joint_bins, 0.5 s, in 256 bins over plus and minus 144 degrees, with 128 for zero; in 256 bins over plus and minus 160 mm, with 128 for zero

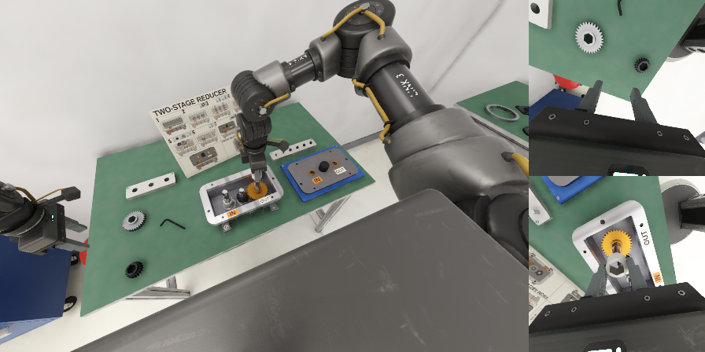R joints 102 20 -112 114 -69 3 102, 462 -141 167, 1 0 -100, -99 17 0, 35. L joints 109 56 -119 121 -74 2 75, 430 379 182, 0 0 -100, -98 -22 0, 51. Torso joints 803. Base. Camera 117 -27 668, 53 -22 -82, -38 -92 0

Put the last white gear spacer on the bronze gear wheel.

123 127 126 125 129 125 126 0 128 128 128 128 128 128 128 117 128 128 128 128
